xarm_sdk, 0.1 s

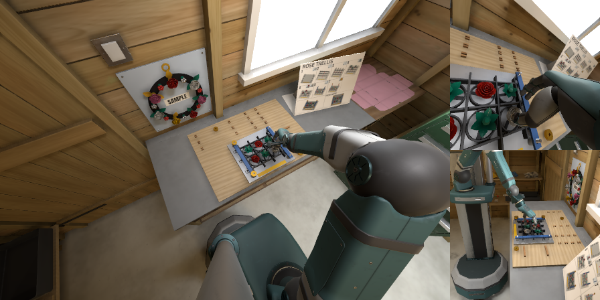R 383 455 902, -4 4 -100, 66 75 0, 43, tips 15 18 124, 24 75 125, 7 76 125. Base. Head 63 63. Camera -31 229 1585, 21 41 -89, 89 -45 0
arm.set_servo_cartesian([382.8, 455.3, 901.7, 180.0, -3.4, 138.3])
arm.set_gripper_position(377)
arm.move_thumb(14.7, 18.1, 124.0)
arm.move_index(24.1, 75.4, 125.2)
arm.move_middle(6.5, 76.0, 125.1)
base.move(0.0, 0.0, 0.0)
head.move(63.0, 62.9)

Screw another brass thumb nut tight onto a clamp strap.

arm.set_servo_cartesian([433.0, 420.8, 901.6, 180.0, -1.8, 134.3])
arm.set_gripper_position(379)
arm.move_thumb(14.8, 17.8, 124.0)
arm.move_index(24.1, 75.4, 125.1)
arm.move_middle(6.5, 76.1, 125.0)
